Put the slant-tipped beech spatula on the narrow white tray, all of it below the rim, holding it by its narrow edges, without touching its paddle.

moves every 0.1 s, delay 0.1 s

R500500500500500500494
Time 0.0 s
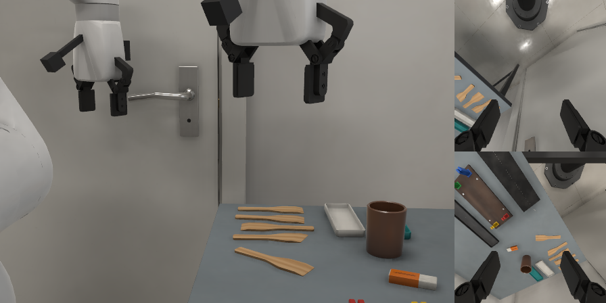C512 R513516390500600500425500566089e415462351 L442531477500600500425500566089e338457455

R500502503500497500500
R500505507500493500489
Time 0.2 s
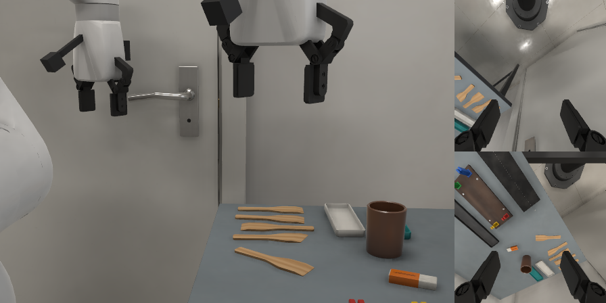C512 R513516390500600500425500566086e415462351 L442531477500600500425500566089e338457455

R499511515500486500500
R498516523500478500494
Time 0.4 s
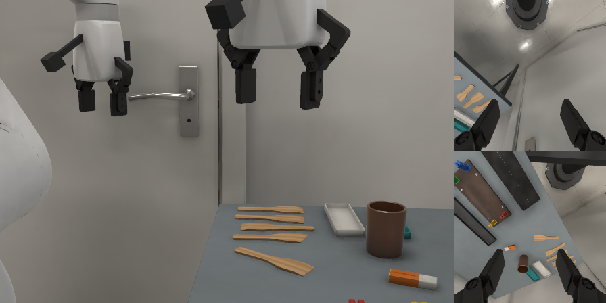C512 R513518393500600500418500558078e416461350 L442531477500600500425500566089e338457455

R498520530500472500500
R498522532500470500493
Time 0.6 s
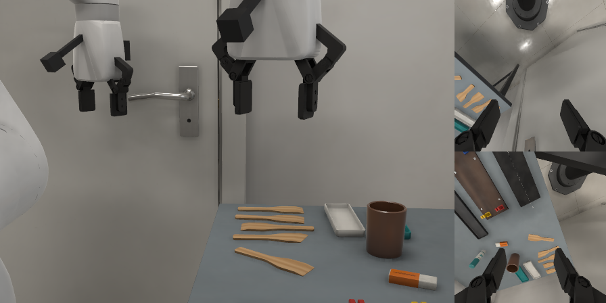C512 R513521398500600500411500545072e417460350 L442531477500600500425500566089e338457455

R498522532500469500500
R498522532500469499494
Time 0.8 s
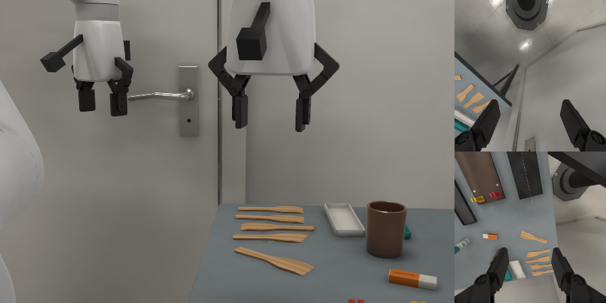C512 R512525404499600500403499525066e421459349 L442531477500600500425500566089e338457455

R498523533501469499500
R498523532501469500493
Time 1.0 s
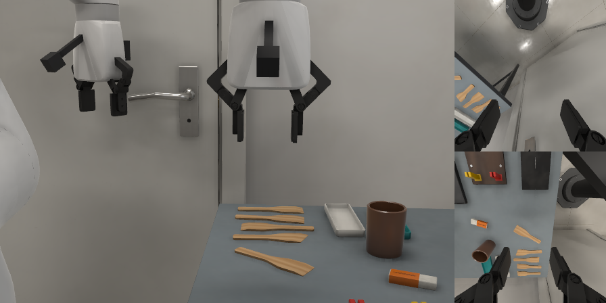C512 R512531413500600499400500497061e428457348 L442531477500600500425500566089e338457455

R498524532500469500500
R499524531500469499494
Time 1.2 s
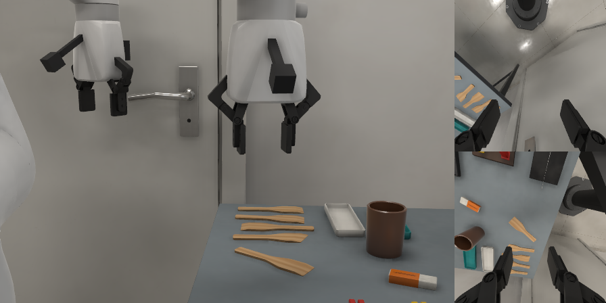C512 R511535418499600499402499480054e431456348 L442531477500600500425500566089e338457455

R497524531501469499500
R498525530501469500494
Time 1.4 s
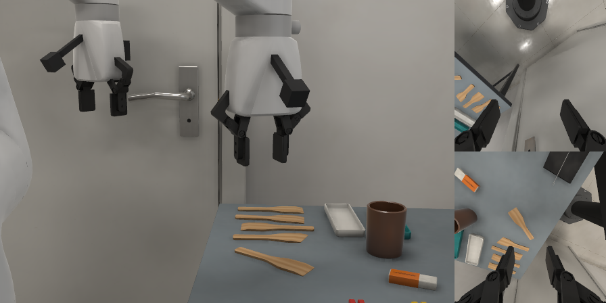C512 R511541426500600499411500454049e440455349 L442531477500600500425500566089e338457455

R499526530501469500500
R499526530501468500494
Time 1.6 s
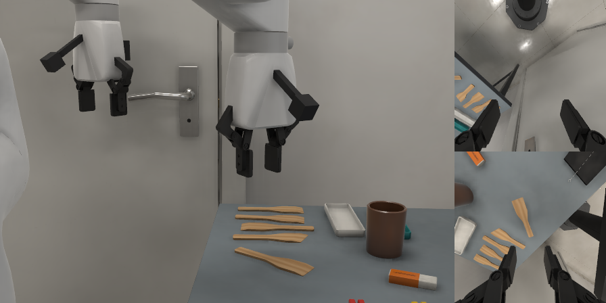C512 R511546432499600500424499435043e448455351 L442531477500600500425500566089e338457455

R498527529500468499500
R498528528500469499500
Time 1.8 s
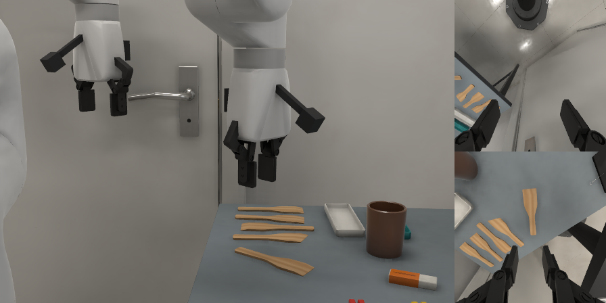C512 R510550436499600500437499423038e452456352 L442531477500600500425500566089e338457455

R498528526501470500500
R500529524501470500500
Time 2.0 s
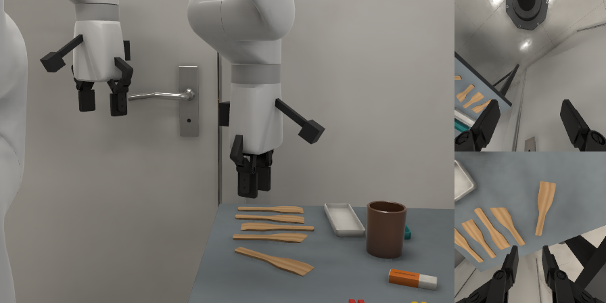C512 R510556442500600499455499411038e460457354 L442531477500600500425500566089e338457455

R499528520501473499500e533513510
R499524516500478499500e526512508
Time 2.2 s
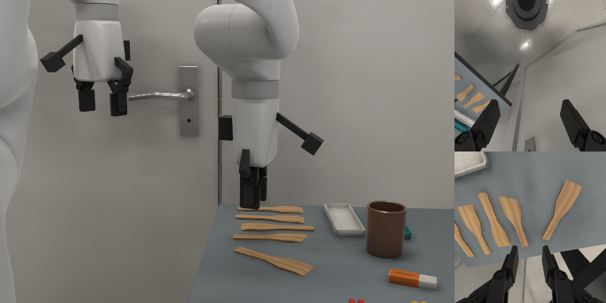C512 R509562447499600500476499403038e467460357 L442531477500600500425500566089e338457455

R500517510500484500500
R500512506500489500500
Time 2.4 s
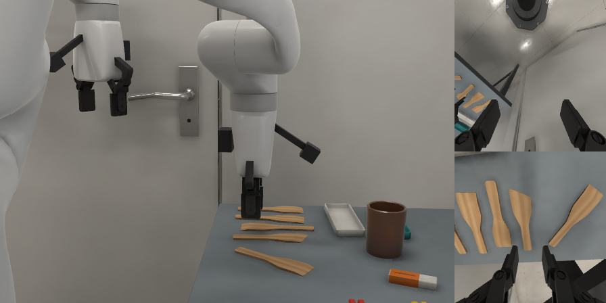C512 R509567450500600499490499400038e473463359 L442531477500600500425500566089e338457455

R501506502501495499500
hold
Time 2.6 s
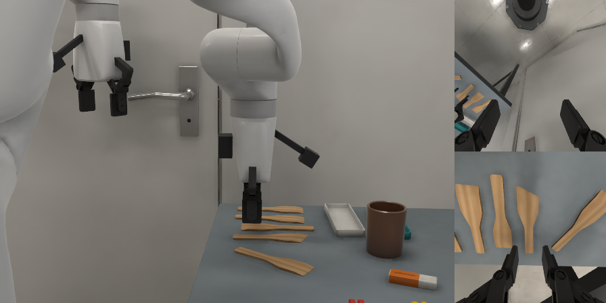C512 R509569451500600500497500400038e476464360 L442531477500600500425500566089e338457455

hold
R500499500500500500500
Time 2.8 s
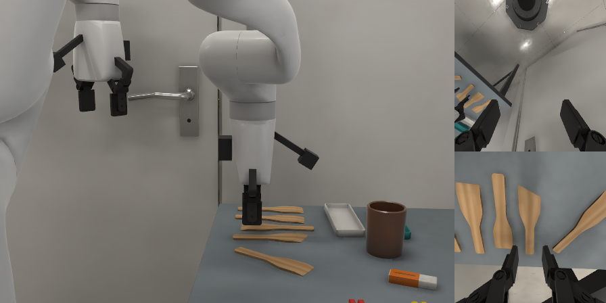C512 R509569451500600500497500400038e476464360 L442531477500600500425500566089e338457455

R500500500
R500501500500500500489
R501505500
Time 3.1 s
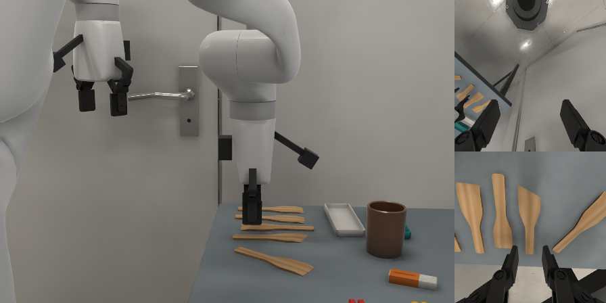C512 R509569451500600500498500400038e476464360 L442531477500600500425500566089e338457455

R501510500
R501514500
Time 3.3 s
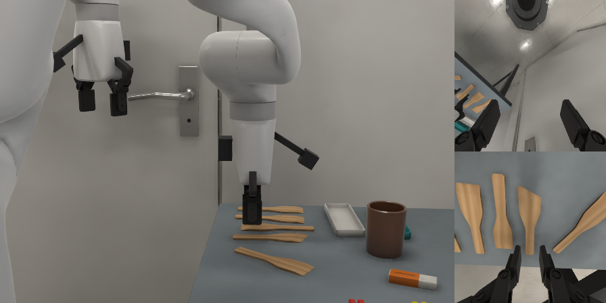C512 R509571451500600500497500400027e477465361 L442531477500600500425500566089e338457455

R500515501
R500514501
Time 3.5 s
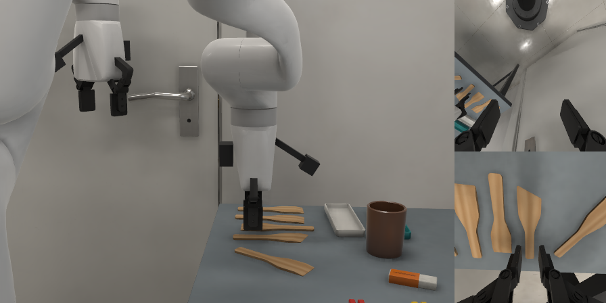C512 R510573451500600500497500400027e477465361 L442531477500600500425500566089e338457455

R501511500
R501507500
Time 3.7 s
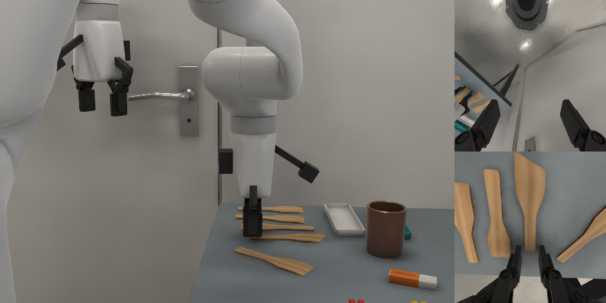C512 R509576451500600500498500400027e479466362 L442531477500600500425500566089e338457455

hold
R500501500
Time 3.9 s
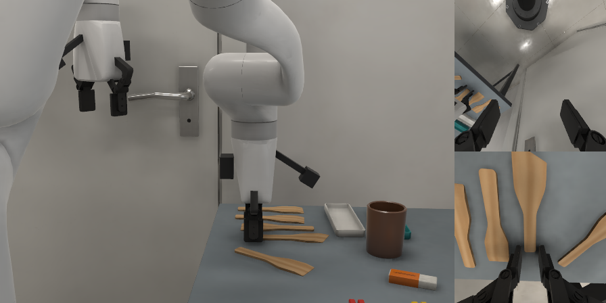C512 R510578451500600500497500400027e479467363 L442531477500600500425500566089e338457455

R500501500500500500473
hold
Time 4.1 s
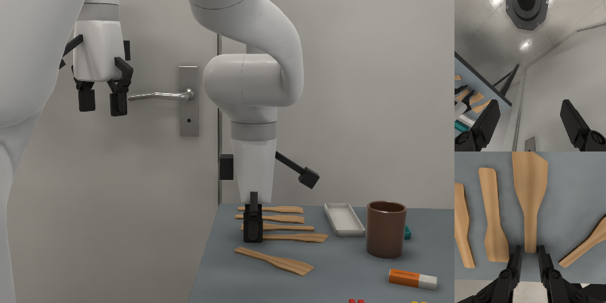C512 R510578451500600500497500400027e479467363 L442531477500600500425500566089e338457455

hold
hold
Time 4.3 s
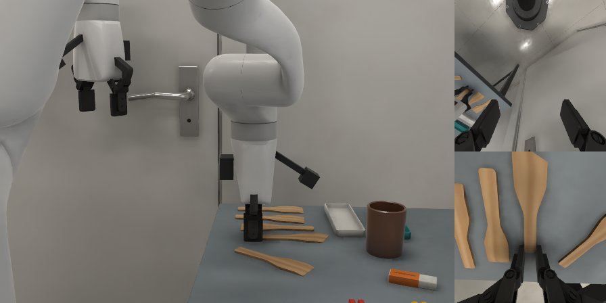C512 R510578452500600500497500400017e480467363 L442531477500600500425500566089e338457455

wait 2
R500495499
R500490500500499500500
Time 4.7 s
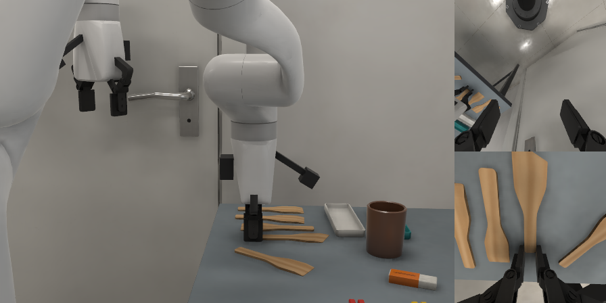C512 R510578452500600500497500400017e480467363 L442531477500600500425500566089e338457455

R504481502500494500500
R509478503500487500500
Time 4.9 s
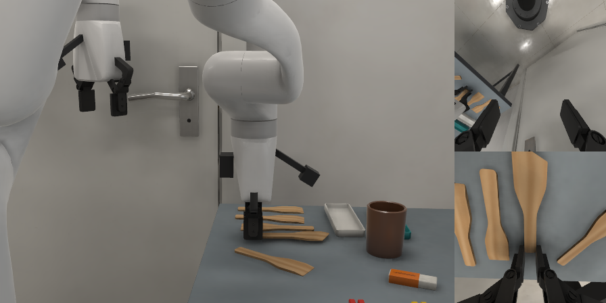C512 R510576451500600500498500400017e479466362 L442531477500600500425500566089e338457455

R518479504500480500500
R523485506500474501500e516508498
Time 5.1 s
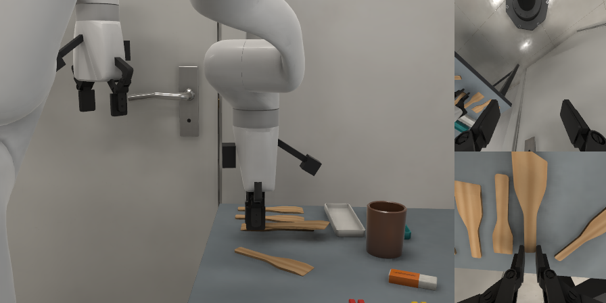C512 R511571452501600500507500400017e478466361 L442531477500600500425500566089e338457455

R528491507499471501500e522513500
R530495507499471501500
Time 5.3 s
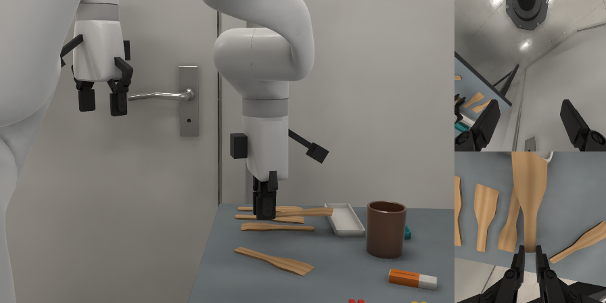C512 R516568453500600500525500403017e480467361 L442531477500600500425500566089e338457455

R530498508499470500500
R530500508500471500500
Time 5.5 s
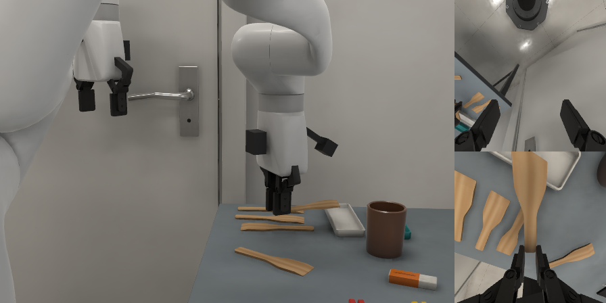C512 R522567455499600500545500410017e485470361 L442531477500600500425500566089e338457455

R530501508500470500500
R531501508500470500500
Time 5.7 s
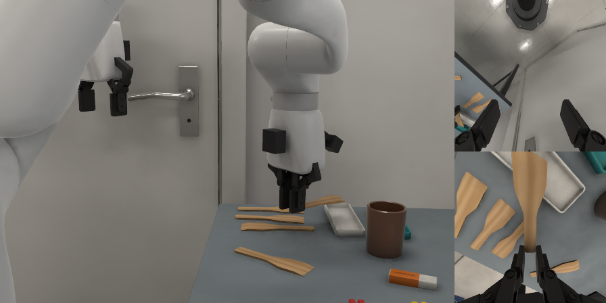C512 R528567456499600499562500422017e489474363 L442531477500600500425500566089e338457455

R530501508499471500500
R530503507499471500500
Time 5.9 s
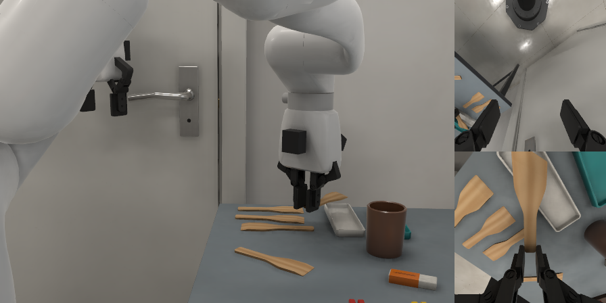C512 R534567458499600499578500437017e493478364 L442531477500600500425500566089e338457455

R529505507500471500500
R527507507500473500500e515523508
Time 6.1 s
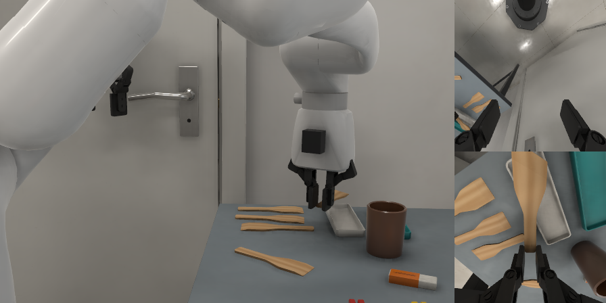C512 R541567460499600498589500455017e496482367 L442531477500600500425500566089e338457455

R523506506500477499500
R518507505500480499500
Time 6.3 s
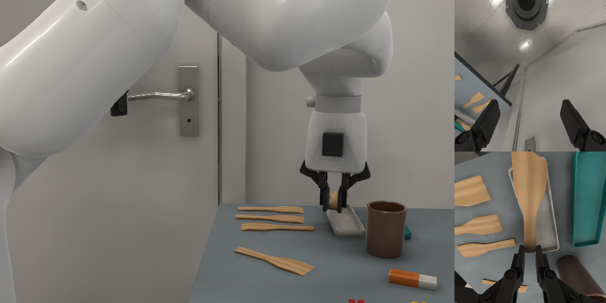C512 R548569461499600498597500478017e501489369 L442531477500600500425500566089e338457455

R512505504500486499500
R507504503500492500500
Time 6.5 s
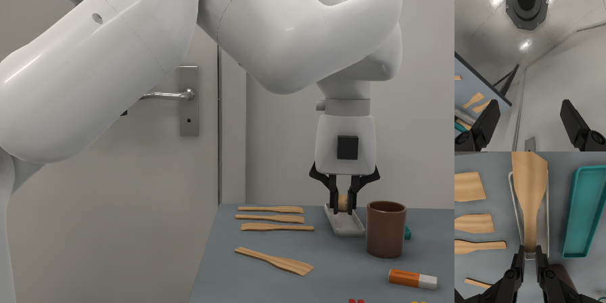C512 R550570462500600498599500488017e501490370 L442531477500600500425500566089e338457455

R503502501
R502500500500499500500
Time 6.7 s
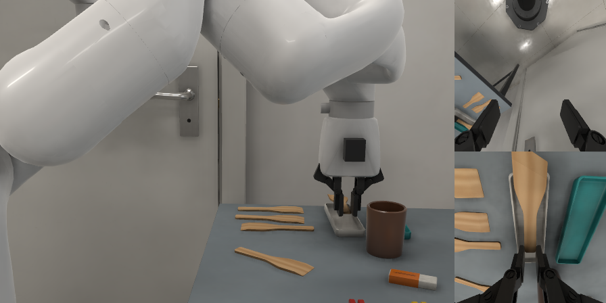C512 R552571463500600498600500494017e502492371 L442531477500600500425500566089e338457455

hold
hold
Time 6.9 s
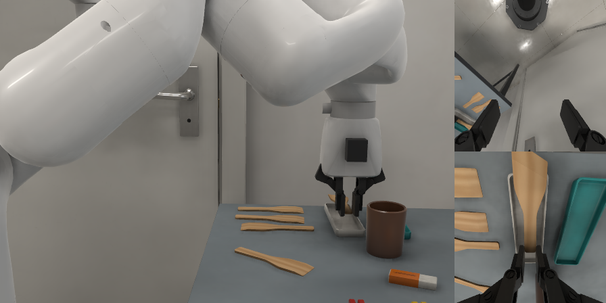C512 R552571463500600498600500495017e502493371 L442531477500600500425500566089e338457455

hold
R500500497
R499500493499499500500
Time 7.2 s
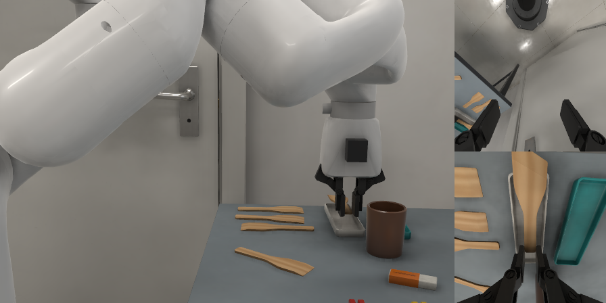C512 R552571463500600498600500495017e502493371 L442531477500600500425500566089e338457455

R499501489
R498501486499500500500
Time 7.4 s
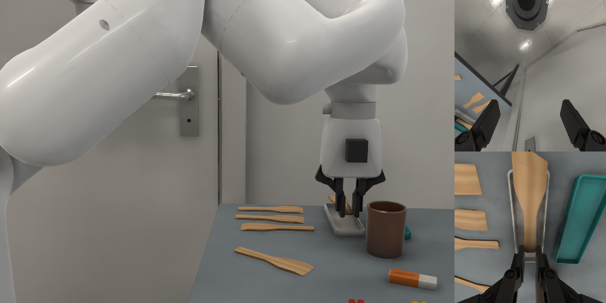C512 R552571461500600497600500496017e502492371 L442531477500600500425500566089e338457455

R499502485498500500500
R499503487498500500500
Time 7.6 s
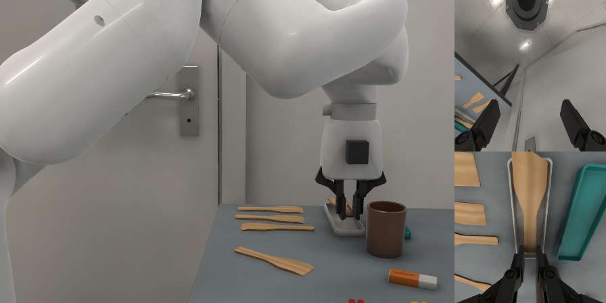C512 R552571459500600496600500496017e502490368 L442531477500600500425500566089e338457455

R498506493497500501500
R500506497496500501500
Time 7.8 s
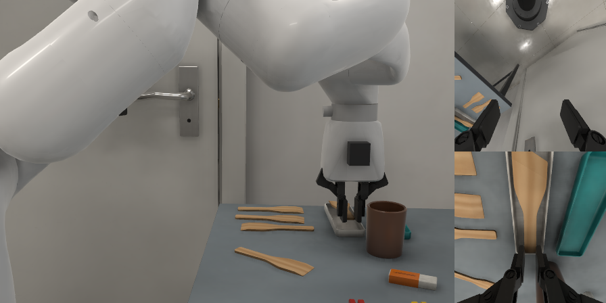C512 R552572456500600495600500496017e502489367 L442531477500600500425500566089e338457455

R501504501494500500500
R500504500492500500500
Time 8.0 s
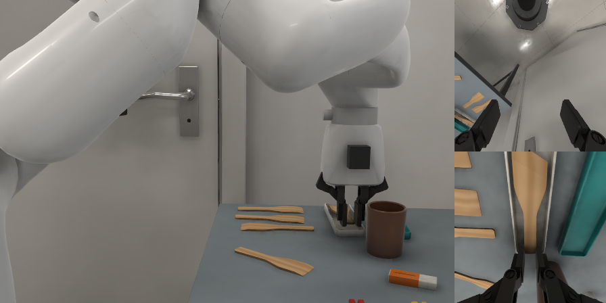C512 R552573455499600493600500496017e502490368 L442531477500600500425500566089e338457455

R500504501489500500500
R501503501487500501500
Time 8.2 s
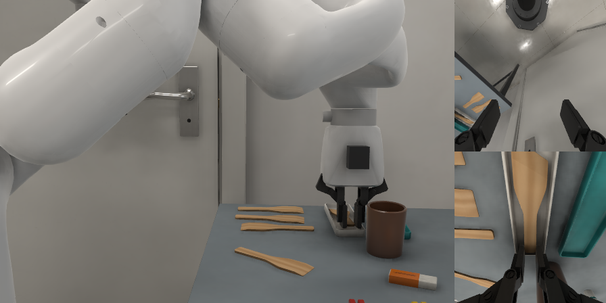C512 R552574455499599488600500496017e502492371 L442531477500600500425500566089e338457455

R499503502487500501500
R499501501489500500500
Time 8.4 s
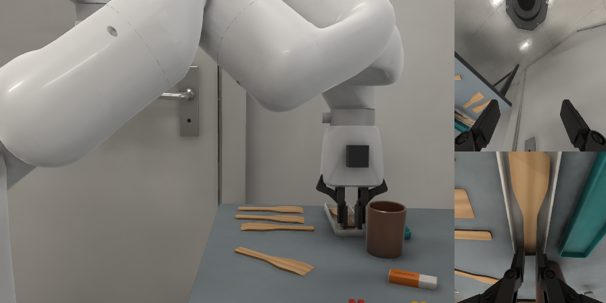C512 R552574456499598479600501496017e501496377 L442531477500600500425500566089e338457455

R499500501493500500500
hold
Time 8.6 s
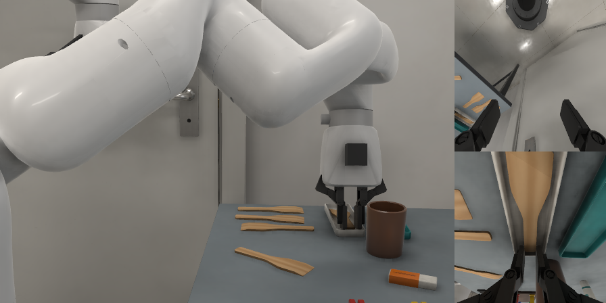C512 R552575456498596472600500496017e499500383 L442531477500600500425500566089e338457455

hold
hold
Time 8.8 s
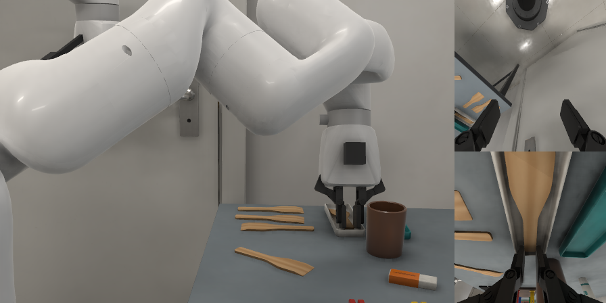C512 R552575456498595469600501496017e498502385 L442531477500600500425500566089e338457455

hold
R500500500500500499510
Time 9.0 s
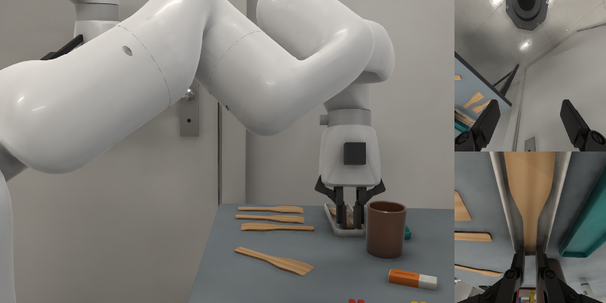C512 R552575456498595469600500496017e498502386 L442531477500600500425500566089e338457455

R500500500500500499507
hold
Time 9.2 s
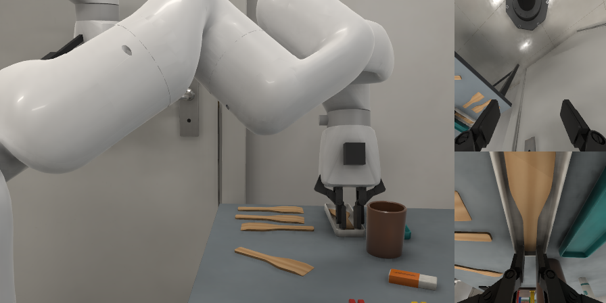C512 R552575456499595469600500496023e498502385 L442531477500600500425500566089e338457455

hold
R500498500
R499493500
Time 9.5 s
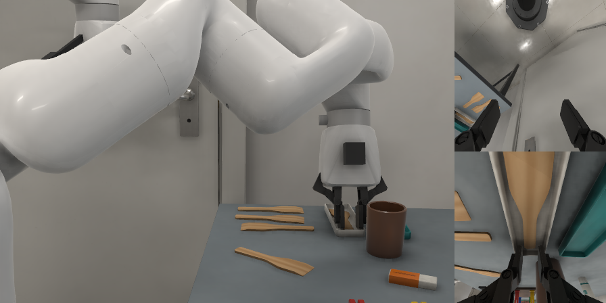C512 R552575456499595469600499496024e498502385 L442531477500600500425500566089e338457455

R500485500503500500500
R500477501508500500500
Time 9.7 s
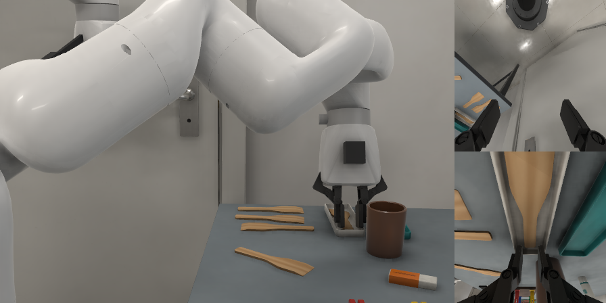C512 R552574456499595469600500496024e498501385 L442531477500600500425500566089e338457455

R500471499511500500540
R496467498514500500540e502466462
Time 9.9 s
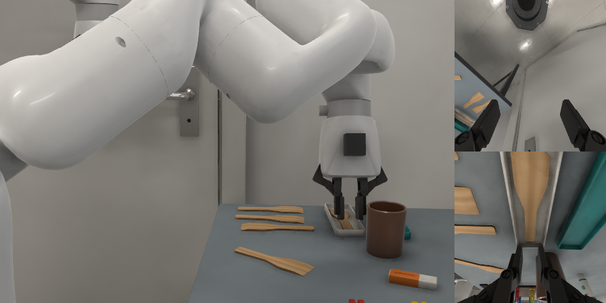C512 R552568456499597476600500496024e498494379 L442531477500600500425500566089e338457455

R491468496514500499540e499465458
R490471492514500499540
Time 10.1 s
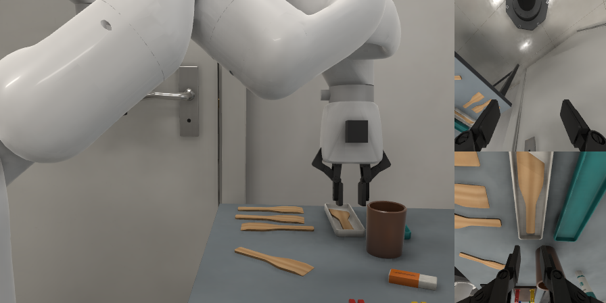C512 R551563456499598483600500496039e499491375 L442531477500600500425500566089e338457455

R489478494511500500532
R492485495508500501500
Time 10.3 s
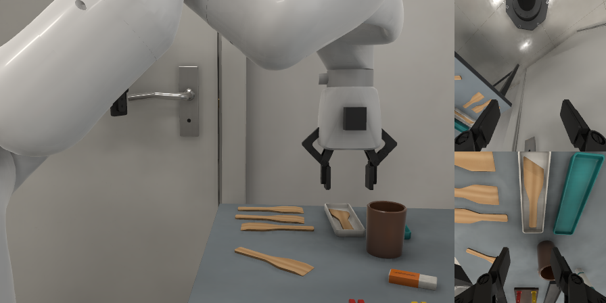C512 R549557454501600492600499496064e498483366 L442531477500600500425500566089e338457455

R496493497504500501500
hold
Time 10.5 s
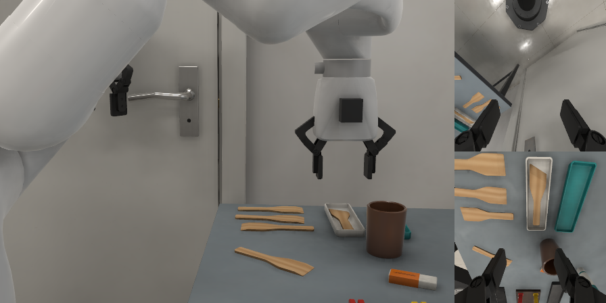C512 R547553454501600498600499496081e496479361 L442531477500600500425500566089e338457455

R500499500501500500500
hold
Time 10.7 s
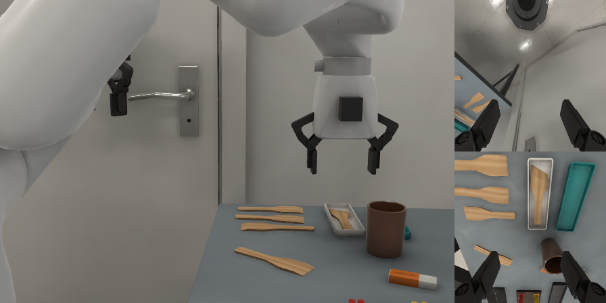C512 R547552453500600500600500496089e496478360 L442531477500600500425500566089e338457455

hold
R500500500
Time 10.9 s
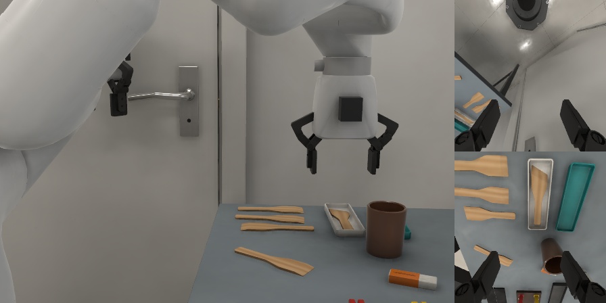C512 R547552453500600500600500496089e496478360 L442531477500600500425500566089e338457455

hold
hold
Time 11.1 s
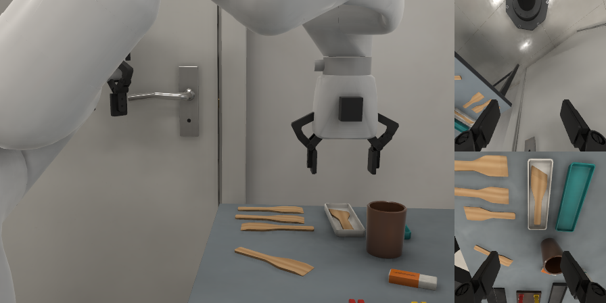C512 R547552453500600500600500496089e496478360 L442531477500600500425500566089e338457455

hold
hold
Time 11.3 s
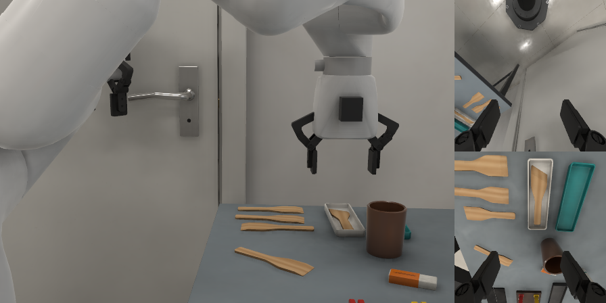C512 R547552453500600500600500496089e496478360 L442531477500600500425500566089e338457455

hold
hold
